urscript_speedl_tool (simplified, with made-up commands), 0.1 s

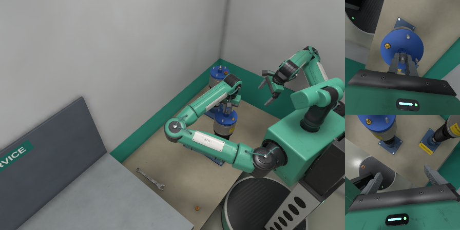R 470 992 981, -33 94 9, -8 -12 99, 110. L 263 1045 919, -1 100 0, -92 -1 40, 19. Base. Camera 2091, -3 76 65, 100 4 0

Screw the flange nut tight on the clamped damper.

right: speedl(in_tool([0.000, 0.000, 0.000, 0.00, 0.00, 0.00]), a=5)
right: rq_move(0)
left: speedl(in_tool([0.000, 0.000, 0.000, 0.00, 0.00, 0.00]), a=5)
left: rq_move(239)
set_base([0.000, 0.000, 0.00])
